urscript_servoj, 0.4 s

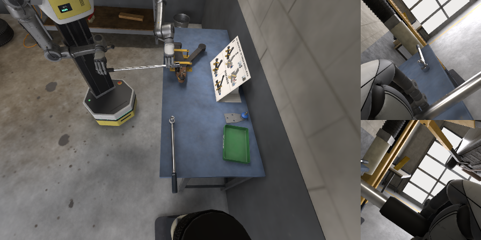R joints -8 3 -68 98 -77 -101 96, 364 -44 95, 48 -29 -83, 63 -54 56, 5, tips 17 40 134, 25 61 135, 6 61 135, -11 61 131. L joints 33 69 -62 105 45 -16 22, 639 319 141, 23 -13 -97, -75 61 -26, 9, tips 16 -34 134, 24 -60 135, 8 -60 135, -11 -66 131. Torso joints 872. Base. Camera 1351 -324 1025, -32 39 -87, 69 72 7
servoj([-0.1345, 0.0562, -1.1807, 1.7181, -1.3411, -1.7678, 1.6704]) # right
rq_move(243) # right
set_thumb([0.017, 0.040, 0.134]) # right
set_index([0.025, 0.061, 0.135]) # right
set_middle([0.006, 0.061, 0.135]) # right
set_ring([-0.011, 0.061, 0.131]) # right
servoj([0.5801, 1.2129, -1.0807, 1.8342, 0.7910, -0.2859, 0.3781]) # left
rq_move(232) # left
set_thumb([0.016, -0.034, 0.134]) # left
set_index([0.024, -0.060, 0.135]) # left
set_middle([0.008, -0.060, 0.135]) # left
set_ring([-0.011, -0.066, 0.131]) # left
set_torso([0.872])
set_base([0.000, 0.000, 0.0000])

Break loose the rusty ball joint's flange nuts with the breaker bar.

servoj([-0.1330, 0.0492, -1.1680, 1.7202, -1.3191, -1.7591, 1.6609]) # right
rq_move(255) # right
set_thumb([0.020, 0.058, 0.128]) # right
set_index([0.023, 0.052, 0.133]) # right
set_middle([0.007, 0.062, 0.136]) # right
set_ring([-0.012, 0.059, 0.130]) # right
servoj([0.6103, 1.2046, -1.1054, 1.8188, 0.8149, -0.3033, 0.3718]) # left
rq_move(255) # left
set_thumb([0.015, -0.066, 0.120]) # left
set_index([0.022, -0.045, 0.129]) # left
set_middle([0.006, -0.047, 0.128]) # left
set_ring([-0.011, -0.063, 0.130]) # left
set_base([0.000, 0.000, -0.0002])
